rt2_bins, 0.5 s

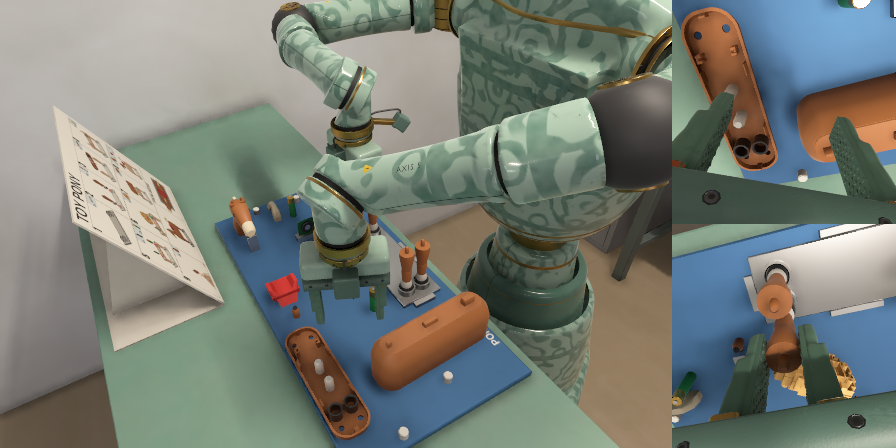R 405 -86 123, 0 0 -100, 1 100 0, 23. L 547 132 117, -1 -1 -100, -89 45 0, 73. Base. Camera 740 539 657, -32 -70 -64, -87 48 -8

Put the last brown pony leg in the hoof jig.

0 128 128 128 128 128 128 253 167 142 100 128 128 200 86 128 128 128
